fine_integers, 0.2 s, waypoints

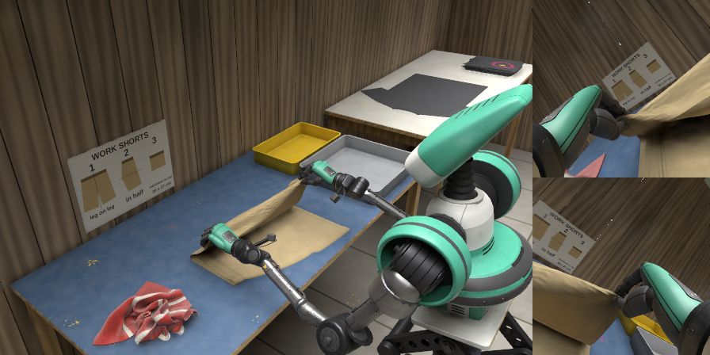R 647 -204 173, 82 0 -57, 57 0 82, 0, tips 18 34 124, 21 49 125, 8 48 125, -12 47 122, -28 49 109. L 726 202 105, 78 0 -63, -63 0 -78, 0, tips 16 -33 124, 21 -49 125, 4 -48 126, -12 -47 122, -27 -49 109. Base. Camera -204 1036 1035, 55 -67 -50, -78 -62 -3
64690,-20379,17296,16424,16452,8591,0,1755,3420,12387,2103,4882,12517,778,4766,12535,-1236,4743,12197,-2762,4906,10926,72580,20194,10521,-16876,16868,-8069,11,1618,-3349,12417,2121,-4917,12530,436,-4802,12599,-1241,-4698,12202,-2722,-4902,10872,0,0,0

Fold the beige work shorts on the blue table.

62432,-20427,15456,16429,16453,8586,0,2035,7297,10316,1841,2557,11319,464,3708,11931,-1236,4822,12195,-2750,4931,10925,71521,20252,9580,-16869,16858,-8068,0,2085,-7307,10398,1823,-2602,11257,477,-3646,11851,-1241,-4690,12201,-2714,-4947,10919,-17,-6,-3
